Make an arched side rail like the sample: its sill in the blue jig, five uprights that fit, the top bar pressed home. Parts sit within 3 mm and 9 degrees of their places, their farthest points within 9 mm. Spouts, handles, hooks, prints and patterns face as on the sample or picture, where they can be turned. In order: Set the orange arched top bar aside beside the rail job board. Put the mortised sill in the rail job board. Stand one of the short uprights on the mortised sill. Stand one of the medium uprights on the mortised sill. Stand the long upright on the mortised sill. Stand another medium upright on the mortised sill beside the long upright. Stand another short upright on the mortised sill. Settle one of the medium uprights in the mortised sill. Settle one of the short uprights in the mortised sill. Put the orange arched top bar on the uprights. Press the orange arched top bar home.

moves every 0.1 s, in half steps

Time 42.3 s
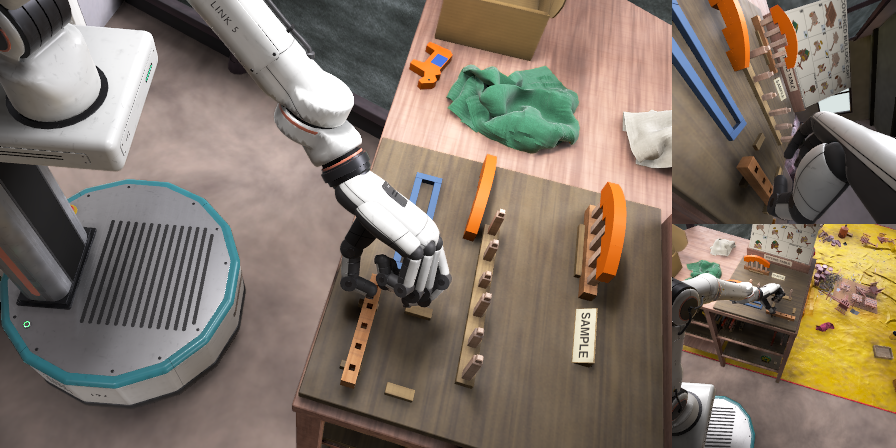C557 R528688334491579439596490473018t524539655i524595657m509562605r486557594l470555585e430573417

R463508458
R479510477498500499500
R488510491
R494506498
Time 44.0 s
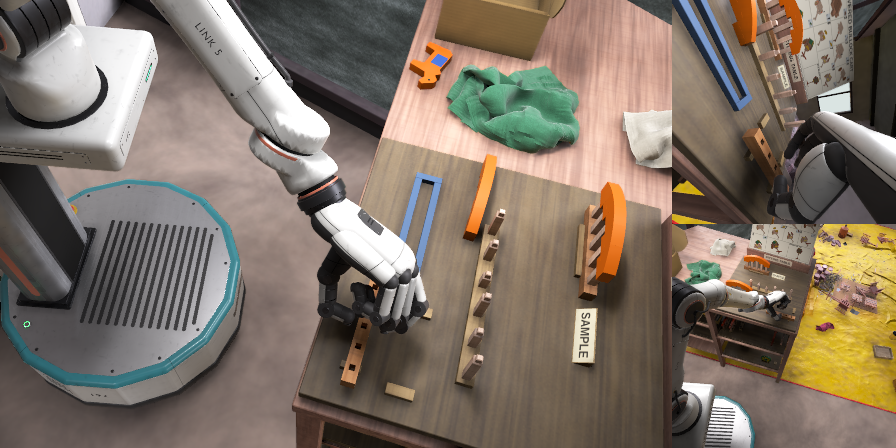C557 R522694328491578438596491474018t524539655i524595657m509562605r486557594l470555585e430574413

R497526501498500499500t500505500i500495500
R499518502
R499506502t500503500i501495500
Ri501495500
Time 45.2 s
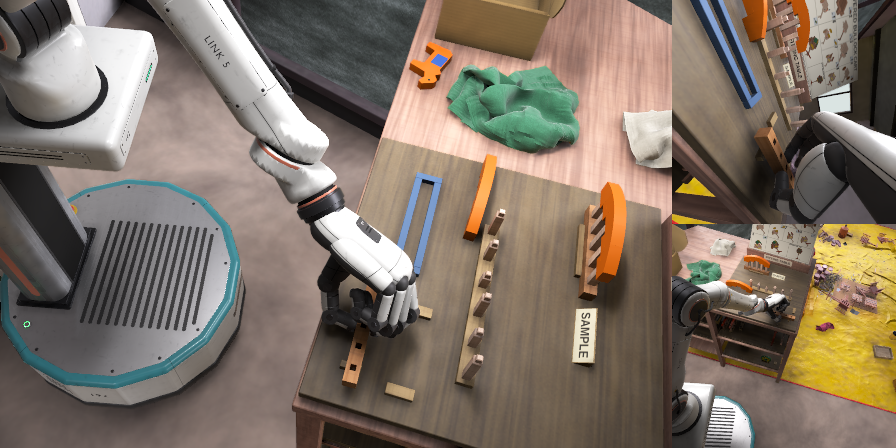C557 R522698328491578438596491474005t524546654i526583656m509562603r486557592l470556583e432576412

R500480504t501505499i501495499m500500495r500500496l501501496
R506474517t500505499m500500496r500500496l501501496
R516474536m500500496r500500496
R528482562m500500496r500501496l500501497
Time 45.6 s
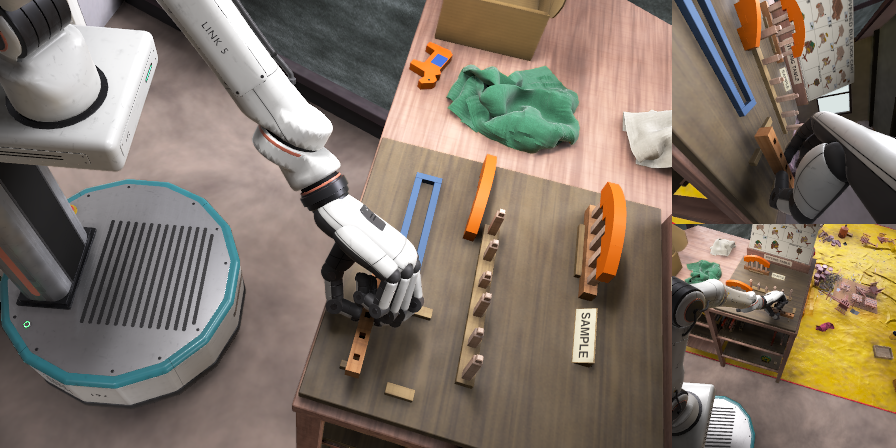C557 R524694332491578438596490474005t525546654i526583657m509562597r486557586l471557578e430574415

R538490581m500500496r500501496l500501497
R543498594m500500496r499501496l500501497
R546500599m500500496r499501496l500501497
R547500601
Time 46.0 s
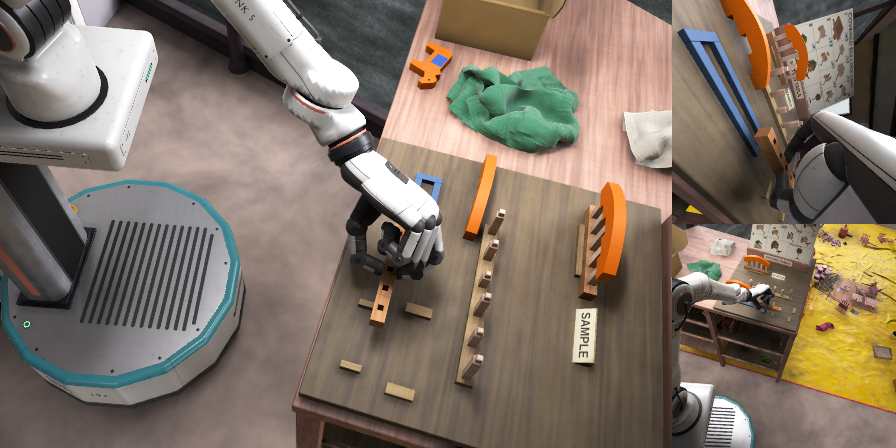C557 R532693348491578438596490474005t524546654i526583657m509562592r486558582l470558574e434574422

R546500599m500502498r500502498l500501498
R543502594
R539504583
R529506565m500500499r499502499
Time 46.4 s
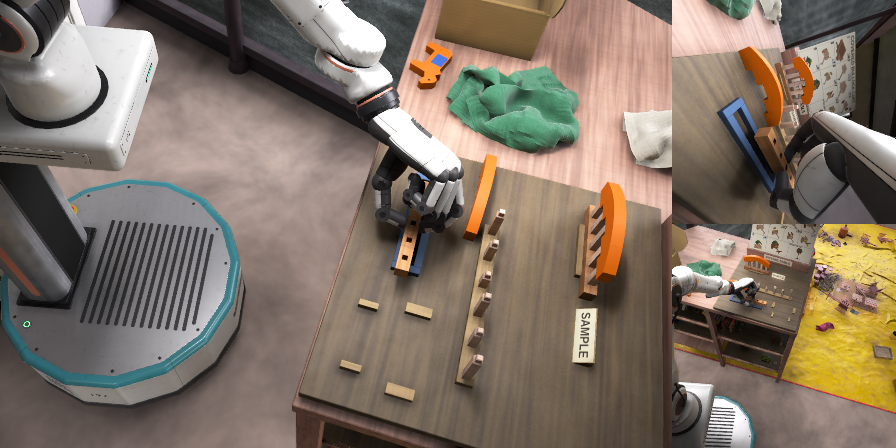C557 R543694371491577437596490474006t524546654i526583657m509564590r486560580l469559572e439576430

R520510544
R509516521
R502516507
R498510499
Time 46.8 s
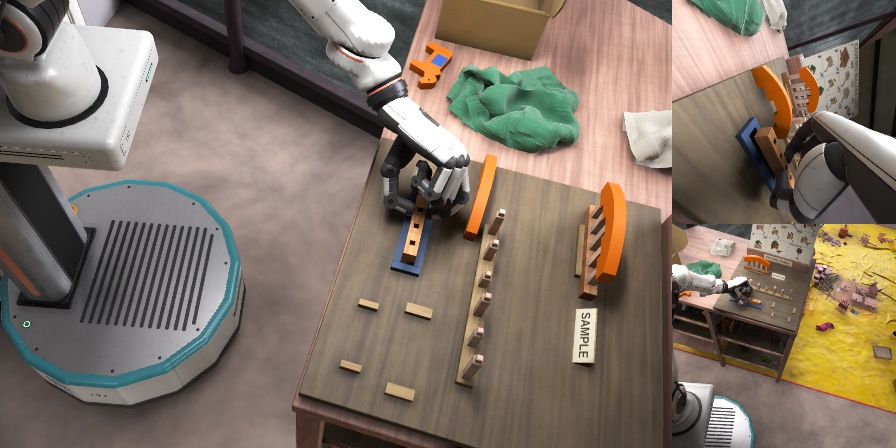C557 R546697377491578438596490474005t524546654i526583657m509564589r485561579l469559572e442578432

hold
hold
hold
hold
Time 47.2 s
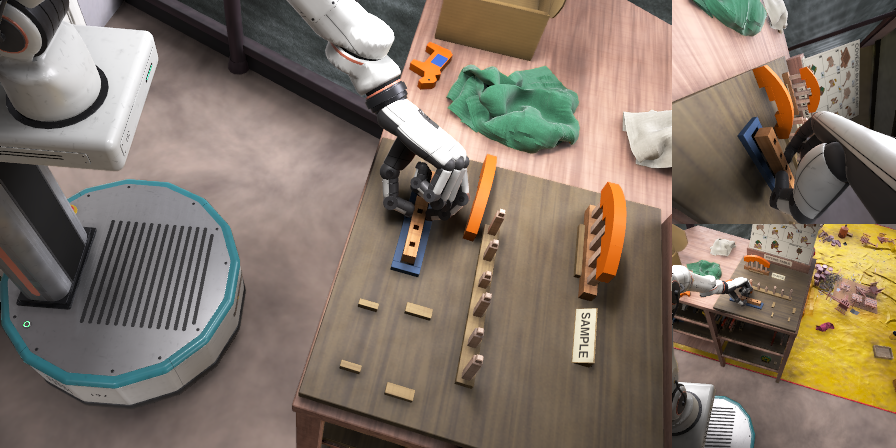C557 R546698377491578438596490474005t524546654i526583657m509564589r485561579l469559572e443579432

hold
R499498497
hold
hold
hold
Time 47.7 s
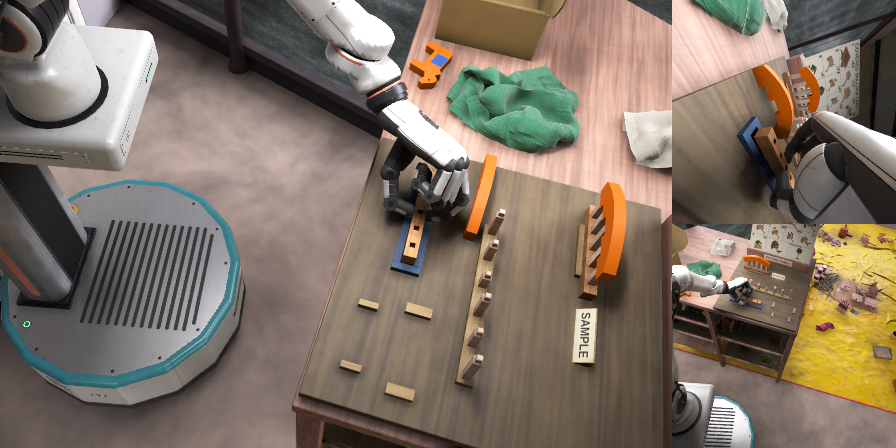C557 R546698377491578438596490474005t524546654i526583657m509564589r485561579l469559572e443579431

R498500499498502499500
R500502500498504499500
R499504502
hold
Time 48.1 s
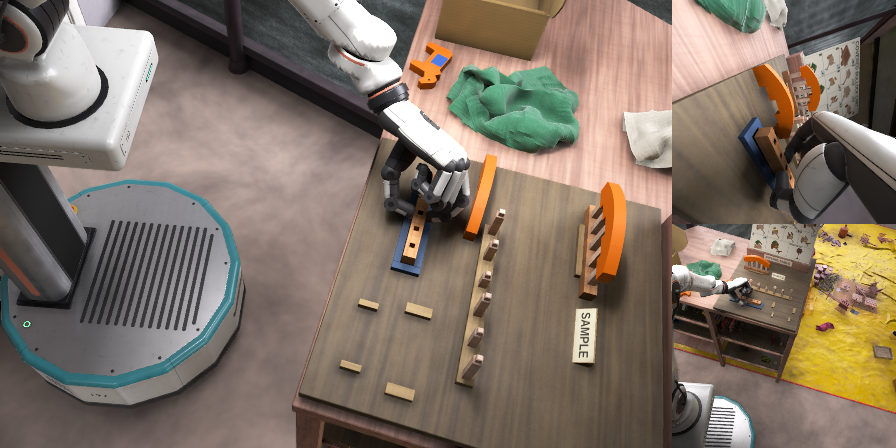C557 R547698377490577437596490472005t524546654i526583657m509564589r485561579l469559572e444579432

R498504499
R498506499
R498508499
R498506499
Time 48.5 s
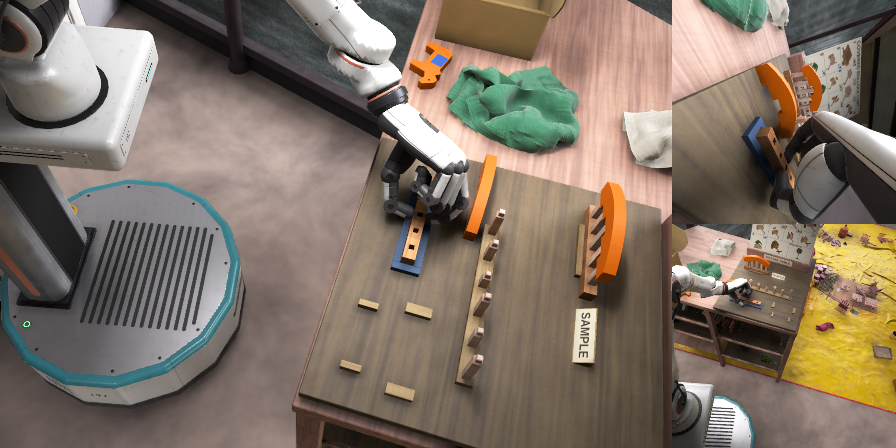C557 R547700377490577437596490472005t524546654i526583657m509564589r485561579l469559572e445580432

hold
R498500499
hold
hold
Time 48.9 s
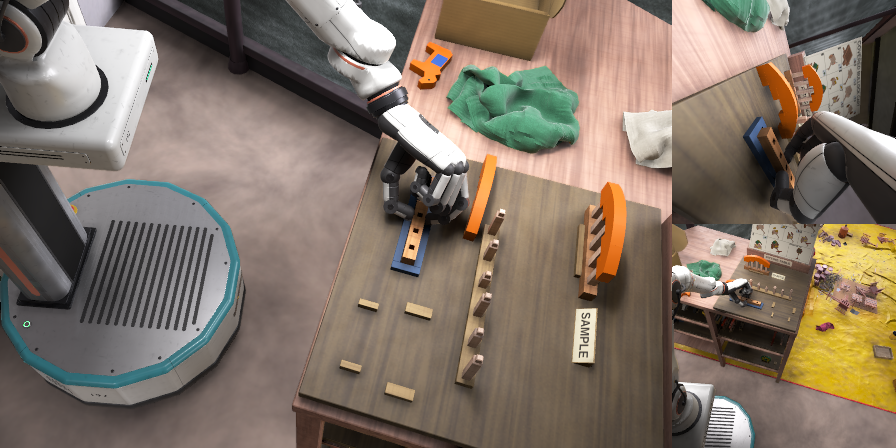C557 R547700377490577437596490472005t524546654i526583657m509564589r485561579l469559572e445580432

Rt501503499i500498499
Rt501500500i500499500
R498498499t500499500i500501500
Rt500498500i500502500
Rt500497500i500502500
R496496499t500497500i500503500
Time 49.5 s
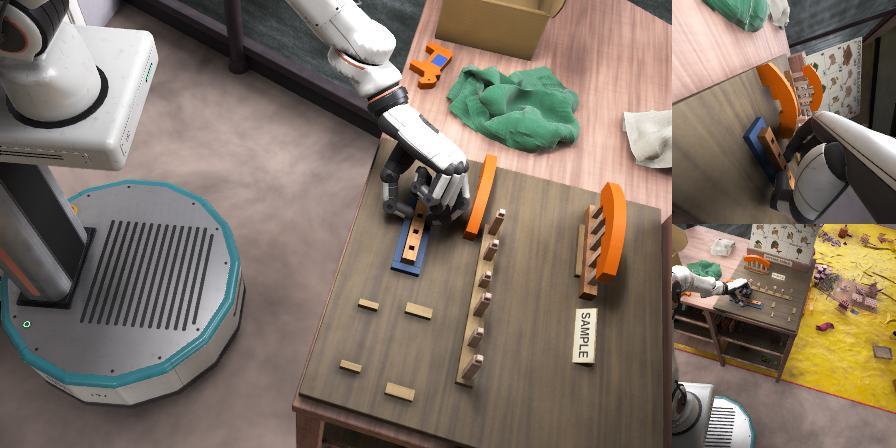C557 R547700377490577437596490472008t524544654i526585657m509564589r485561579l469559572e445580432

R498490499t500494501i499506500m500499506r500498505l501498505
R498480499t500496500m500499508l500498505
R500466500t501500500m500499508r500497510l501498508
R503454497t501503500m500500509l501499506
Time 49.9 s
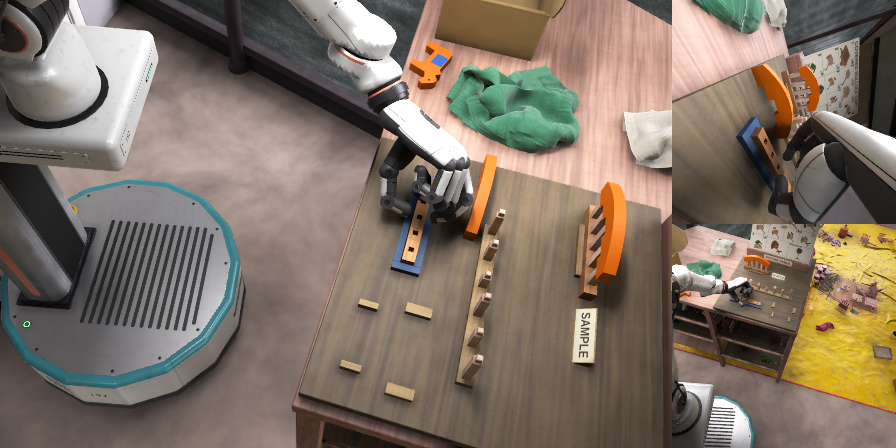C557 R547697377490577437596490472015t524540654i525591657m509562596r486558586l469557578e443579432

R520452486m500500508r500500505l500500504
R537458476502502501500m500500506r500500503l500500502
R557470462504502501500r500500503l501500502
R572476452506502500500m499500502l501500502
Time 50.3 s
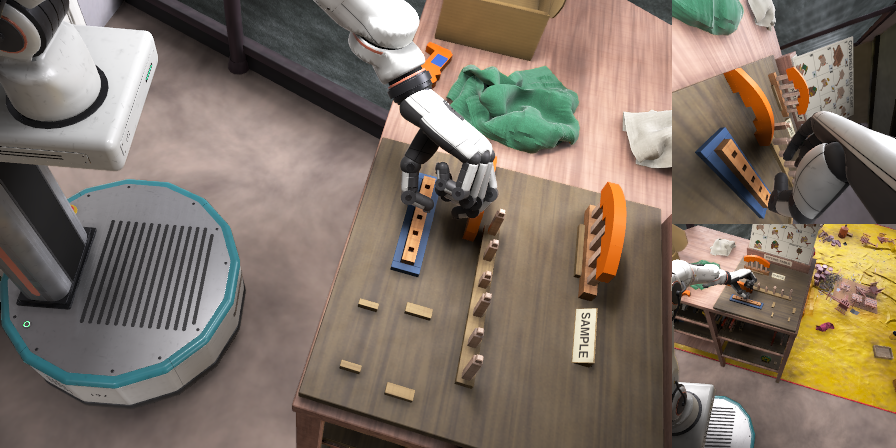C557 R554688372489578438595491471012t525542655i525591657m509562604r486558592l469556582e444580430

R575484449504502500500r500499502l501500502
R569486454504502500500l501499501
R554492465
R539496472501500498500
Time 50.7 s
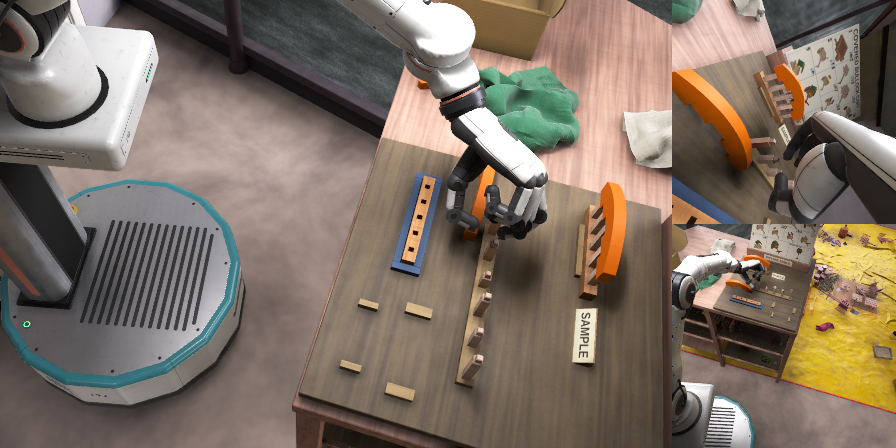C557 R568686363486580442595494469012t525543655i525591657m508562605r486557594l470556584e453589425

R521504484
R509506493
hold
R497500501501498498500
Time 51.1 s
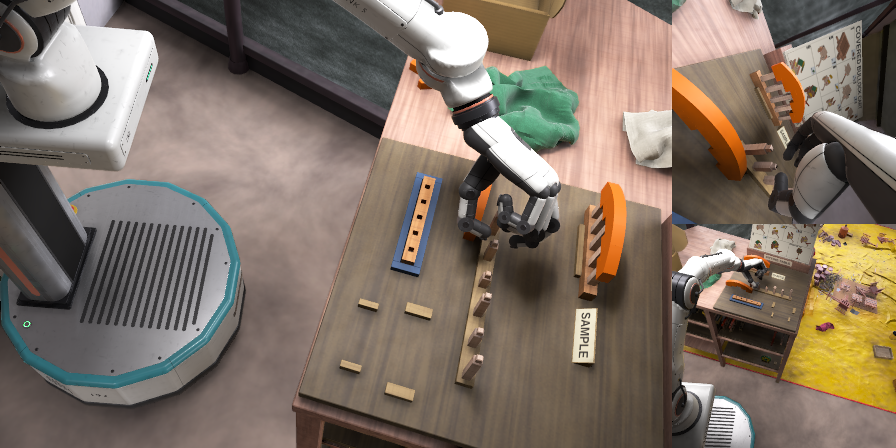C557 R572687360487580442595493469012t525543655i525591657m508562605r486557594l470555584e456592424

R497500501
hold
hold
hold
R498504499
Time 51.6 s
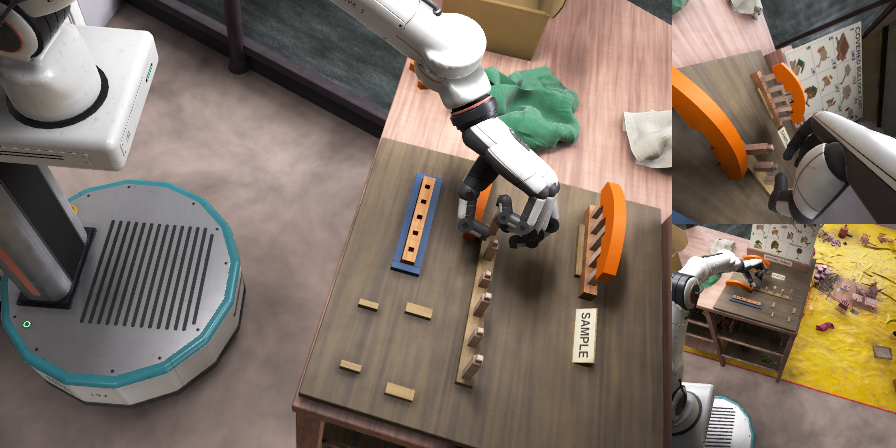C557 R572687360487581442595493470012t525543655i525591657m508562605r486557594l470555584e455591424

R498512499
R500522500
R500528500498498499500t499502500i500496499
R500524500t500504500i501494499
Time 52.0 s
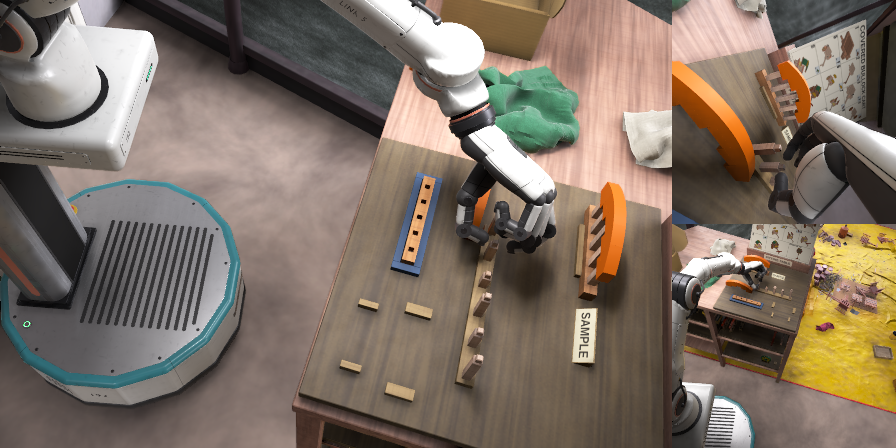C557 R573692360488580442595493470012t525543655i525591657m508562605r486557594l470555584e457593423

R498516499t500504500
R498506499t500503500i500495500
Rt500502500i500495500
R498498499t500502500i500495500
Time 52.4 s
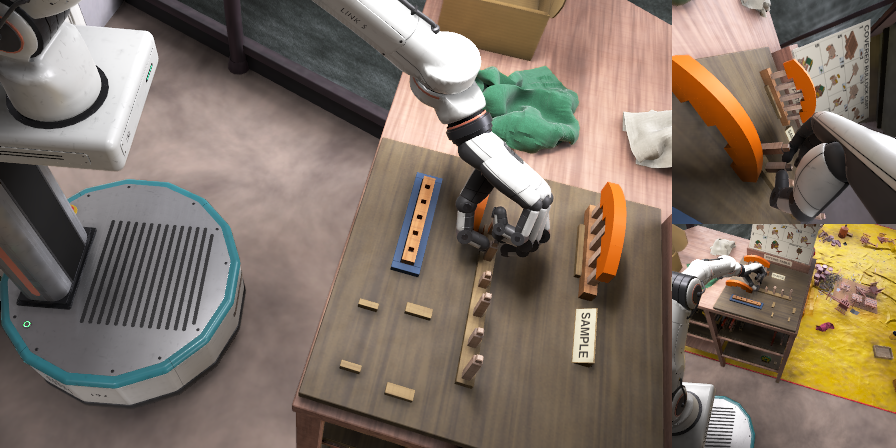C557 R573694359488580441595493470004t524547655i525585657m508562605r486557594l470555584e458594423

Rt500503500i501495500
Rt500504500i501495500
Rt500504500i501495500
Rt500501499i500498499
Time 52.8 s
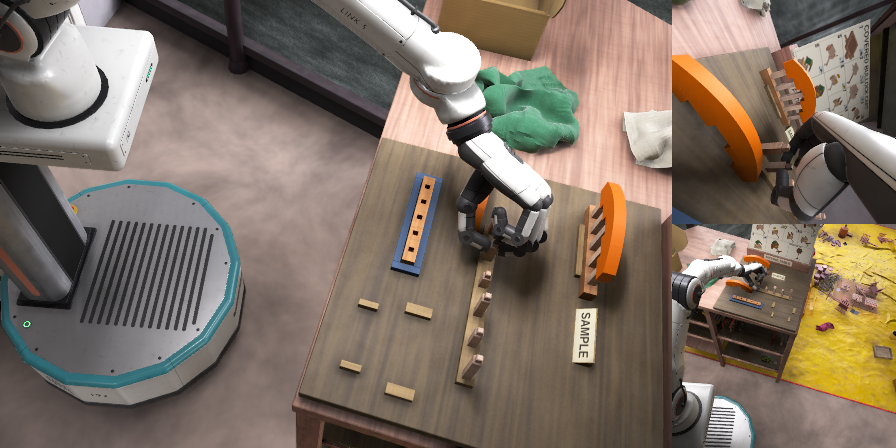C557 R573694359488580441595493470000t524550655i526580658m508562605r486557594l470555584e458594423

R497488501t500503498i500496497m500500497r500501497l500500498
R497478501t501506496i501493495m501499495r500500496l501500496
R493462506r500500496
R489452513t501508497i501493497m500500495r500500496l501501496
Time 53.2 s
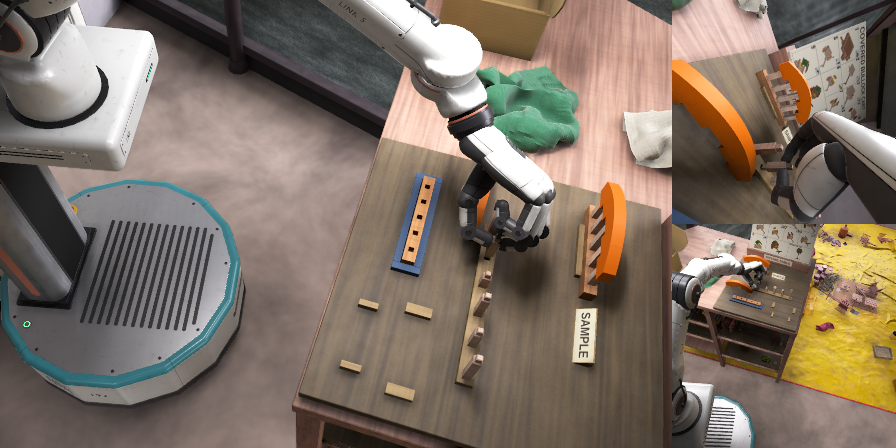C557 R572690360488580441595492471000t524550654i526579656m509561601r486557590l470556581e456592424

R476452534m500500495r500500496l501501496
R462466554r500501496
R449484573500502500500m500500496r500501496l500501497
R441496580m500500496r500501496l500501497
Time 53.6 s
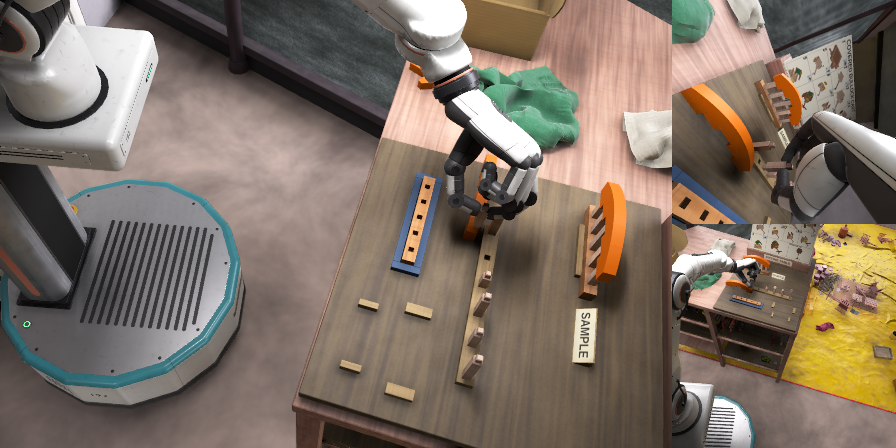C557 R565683370489580441595491470000t524551654i526580657m509561596r486557585l470557577e448584429

R440504584501502503500
R443508581501504503500m500501496r500501497l500501497
R452514569
R462516554m500501497r499502498l500501498
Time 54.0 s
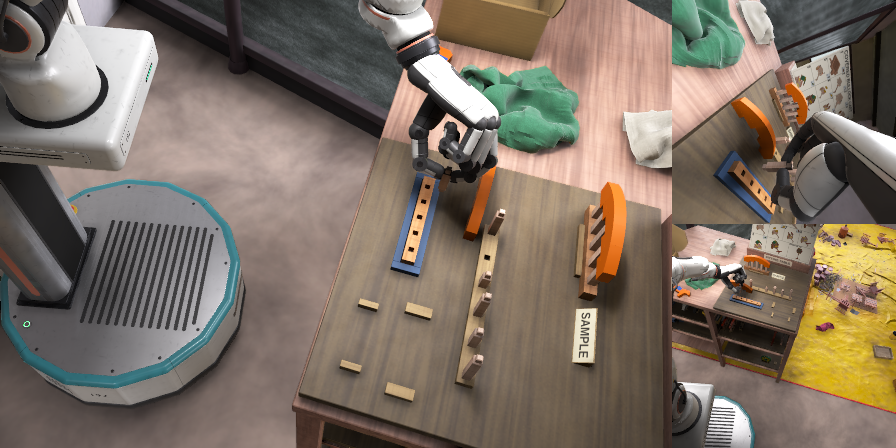C557 R554684388488580442595491469000t524551654i526580657m509562591r486558581l469558573e441577436

R475518531m500502498l500501499
R489518513501502503500
R495514502r500502499
hold
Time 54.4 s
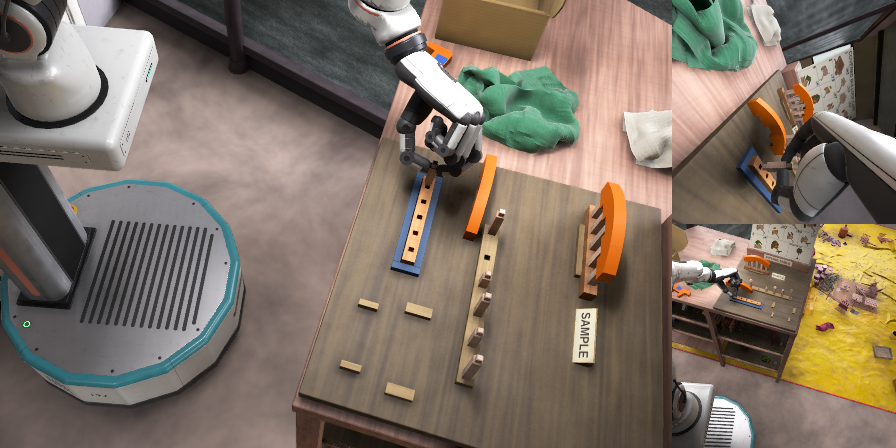C557 R551688392487580442595492468000t524551654i526580657m509564589r486559580l469559572e441577437

hold
R498500499499500497500
R498502499498500495500
R497506501500500496500
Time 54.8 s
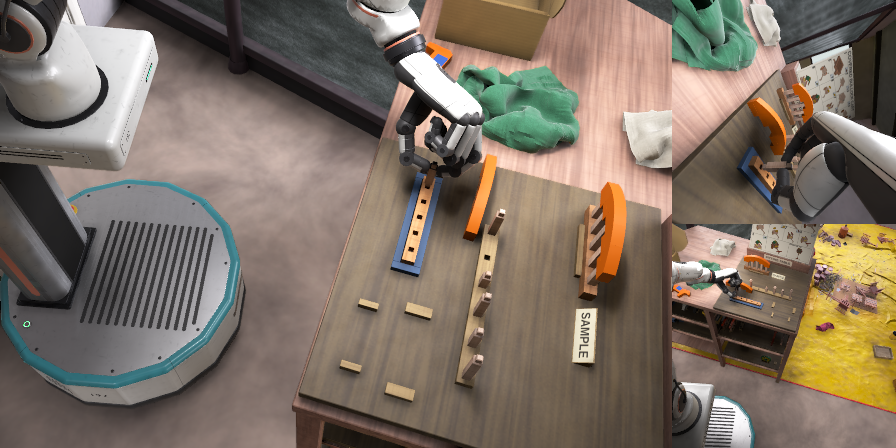C557 R551688392488580442594491468000t524551654i526580657m509564589r486561580l469559572e441577438

R497506501
R496508499
R496506499
hold
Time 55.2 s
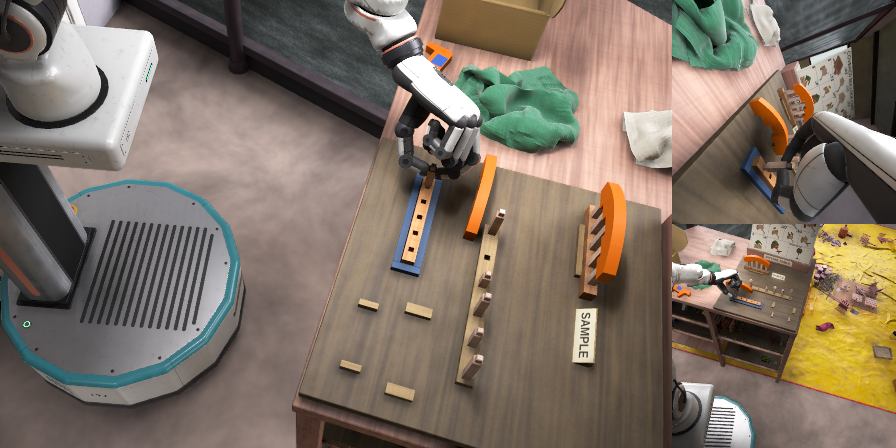C557 R551690392489580442594490468000t524551654i526580657m509564589r486561580l469559572e442578438

hold
R498506499t502511495i502489494m500500501l501500501
R498510499t502514494i503486493
R498516499
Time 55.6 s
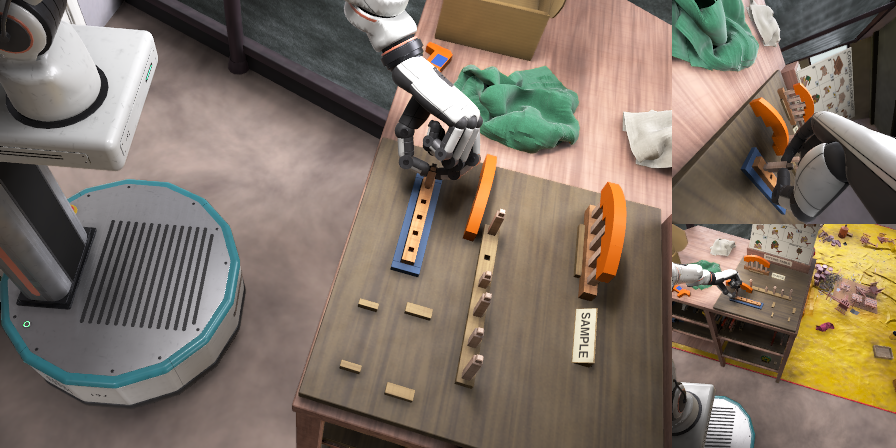C557 R551691392489580442594490468000t523551654i527579656m509564590r486561580l469559573e442578438

R496520499i503486493
R496518499m500500499
R496512500
hold
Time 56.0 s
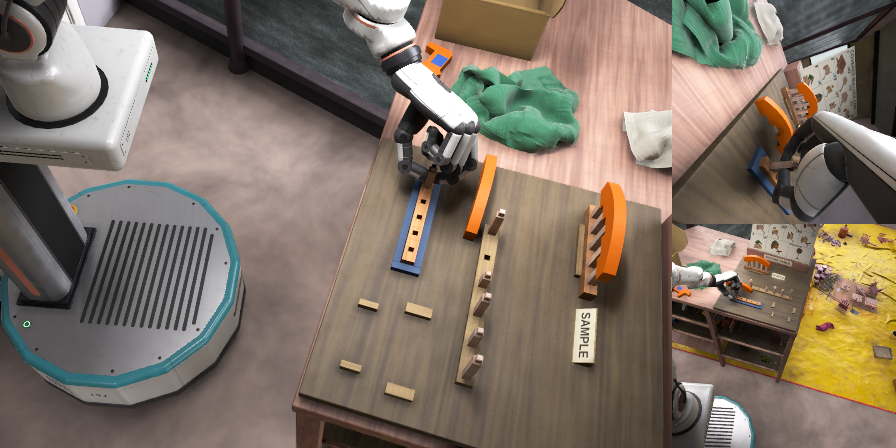C557 R551694392489580442594490468000t523551654i528579656m509564589r486561580l469559573e444579438

R496504499
R496504499500498500500
hold
Rt505514494l500500499
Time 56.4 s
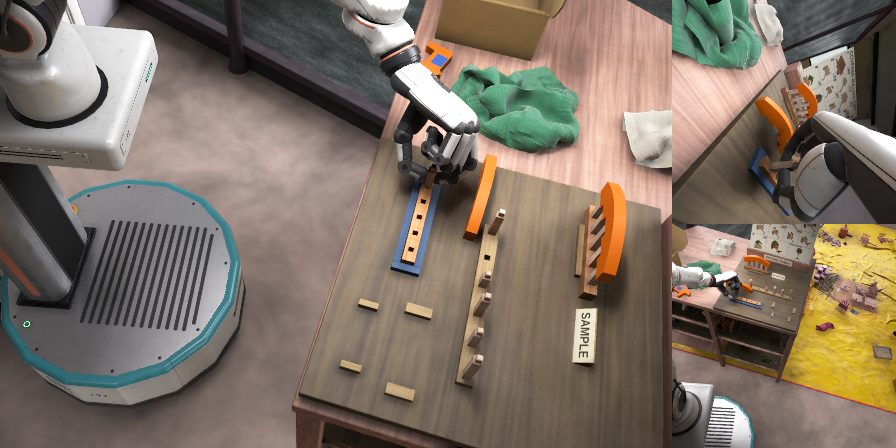C557 R551694392490580442594490469000t523551654i528579656m509564589r486561580l469559573e443579438

Rt505516493i502484491
R496510499t505517492i502482490
R498516499t505518492i500482489
R498520499i498482489
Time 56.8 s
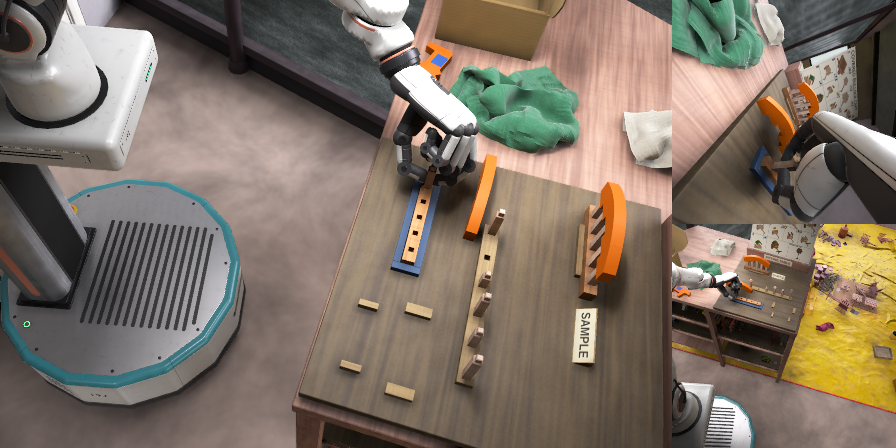C557 R551695392490581442594490469000t523551654i526579656m509564588r486561580l469559572e444579437

R496518499i503482490
R496518499
Rt504518492
hold
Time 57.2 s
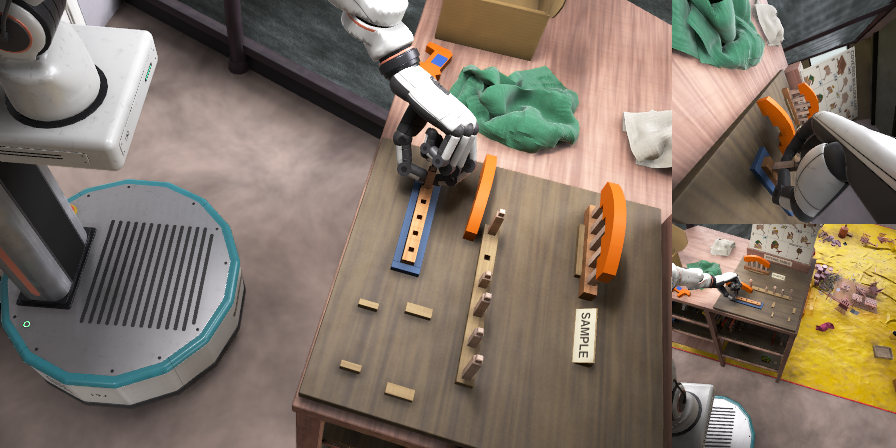C557 R551695392490581442594489469000t523551654i526579656m509565588r486561580l469559572e444579437

hold
R497522497
R495528496
R494528498
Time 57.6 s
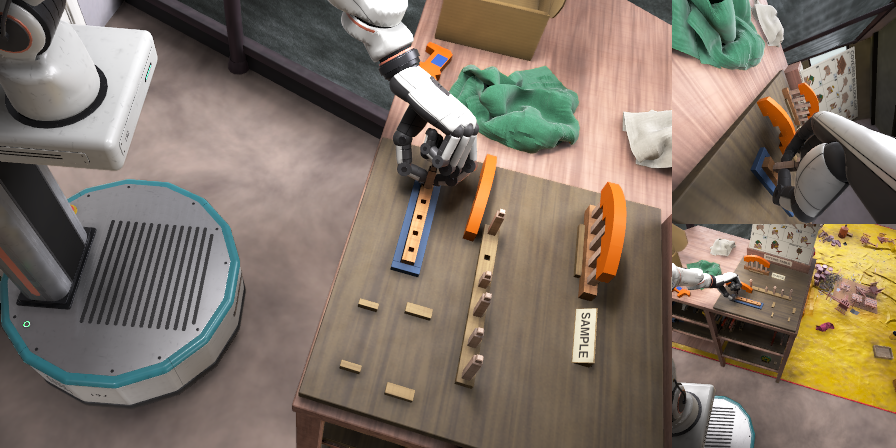C557 R551695392490581442594489469000t522551653i526579656m509565587r486561580l469559572e444580437

hold
hold
R495524496500504500500
R493520495501508496500
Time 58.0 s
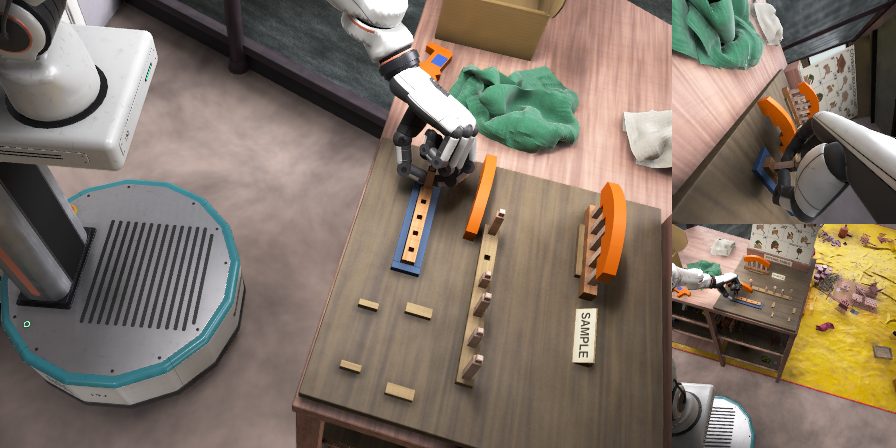C557 R551696393490581443594488467000t522551654i526579656m509565587r486561580l469559572e445580438

R493516495502508494500
R493516495500508494500
R494518493500506496500
R494520493
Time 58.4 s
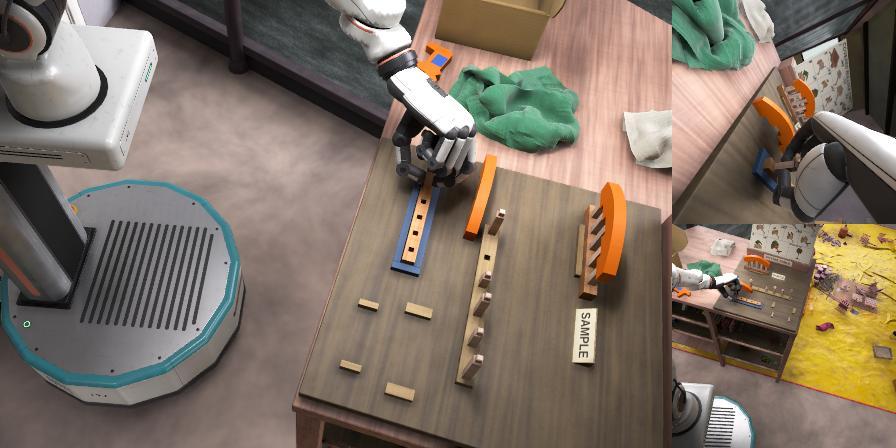C557 R551696392492583444591484463000t522551654i526578656m509565587r486561580l469559572e445580438

R494522493
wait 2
R496524494
R495528492
R495530492
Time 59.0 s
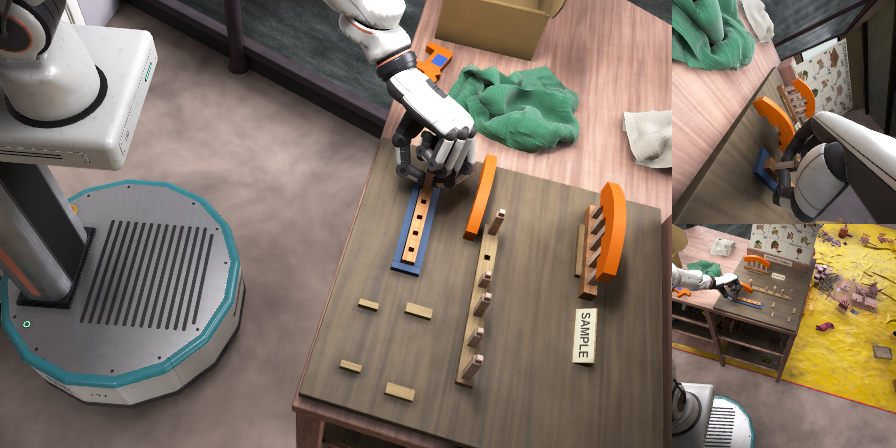C557 R551696392492583444591484463000t522551654i526578656m509565587r486561580l469559572e445580438

R495532492
hold
hold
R496514494499500502500t503510496i502491495
R496498499500500500500t500500501i500499500m500500501
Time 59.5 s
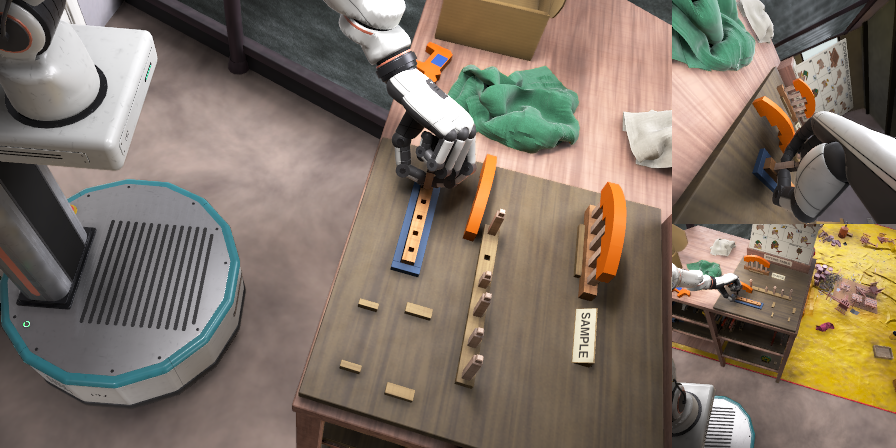C557 R551696392492583445591484463000t522551654i526578656m509565587r486561580l469559572e445580437

R498494499t500499500i500501500
R498490499t500498500i500501500
R499484497t500498499i500502499
R498476499t500497499i499503499r500500501l500500501
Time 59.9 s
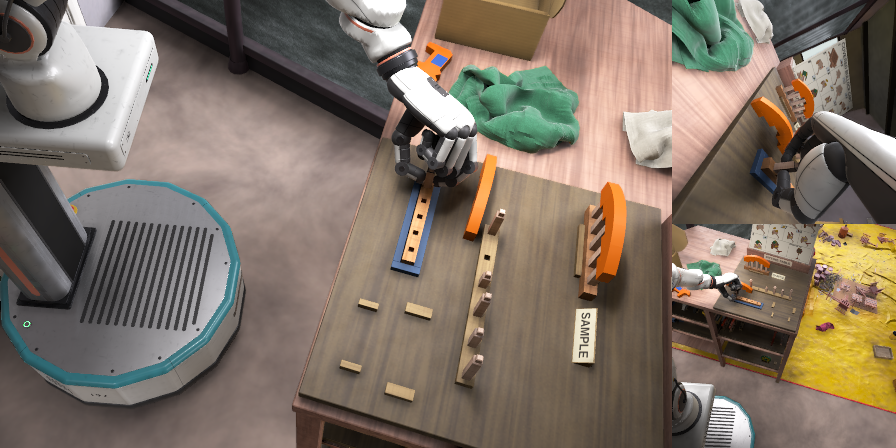C557 R551695392492583445591484463003t522548654i526580656m509565587r486561580l469559572e444579438

R498474499t501492501i498511500m500498507r500497504l501498505
R498476499t502493501m500497510r500495506l500498504
R499468497t502496501i499506501m500500510r500498508l501497507
R504456495t501501500i500501500m500500509r500499505l501499504
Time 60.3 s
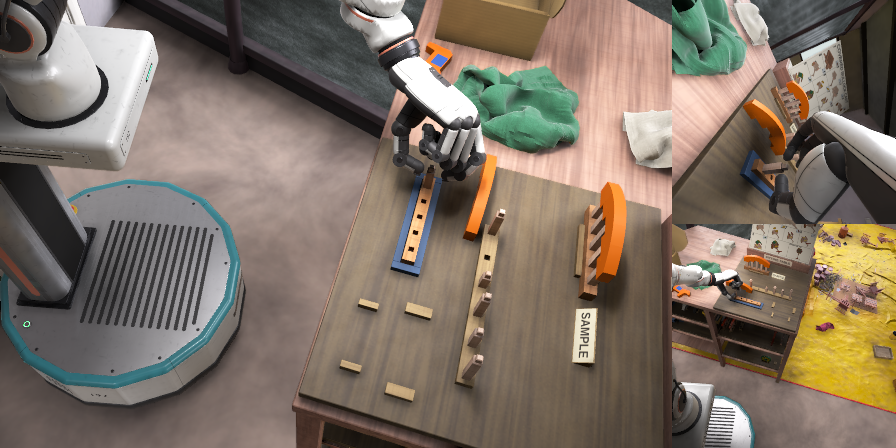C557 R551690392492583445591484463014t523541655i525590656m509563596r486557585l469557576e441577438

R519456484499498502500m500499507r500499504
R537466469500496504500m500500503r500500503l501500502
R556480453500496506500m500500502r500500503l500500502
R567490442497494507500m500500502r500500503l500500502
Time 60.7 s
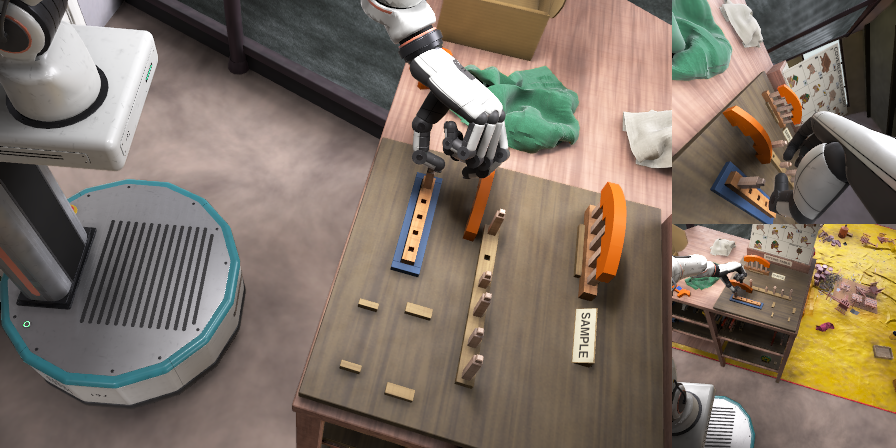C557 R559682386491582444593487465013t524542655i525591656m509563603r486557591l470556581e443579435

R570498441497492507500r500500503l500500503
R566498446498494506500
R554500454499494504500
R539504466l501499501
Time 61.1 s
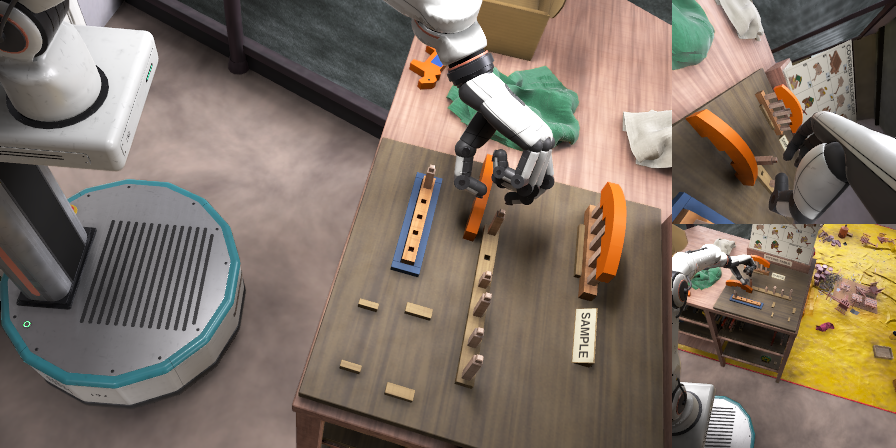C557 R573682374487581443595493469012t524543655i525591656m509562605r486557594l469556584e454588430

R520508480498498499500
R509508493498498499500
R503504499
hold
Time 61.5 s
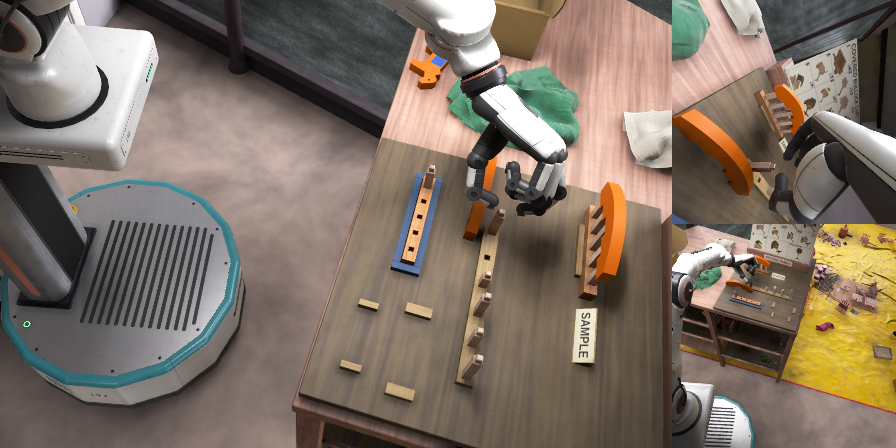C557 R576683371488581442595493470012t524543655i525591656m509562605r486557594l470555585e456591429

hold
Rm499500501
R497500501
R497508501
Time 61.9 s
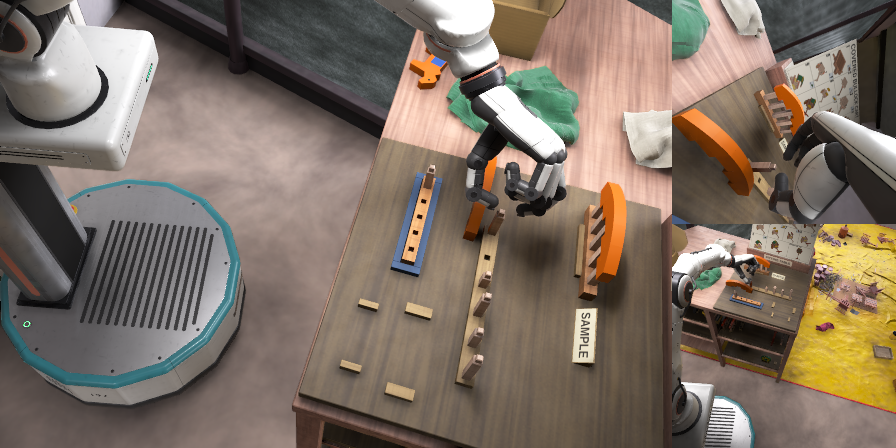C557 R576683371488581442595493470012t524543655i525591656m509562605r486557594l470555584e456591429

R497516501500498500500
R498524499
R498528499498498499500t500503500i500497500
R497526501t500505500i500495500
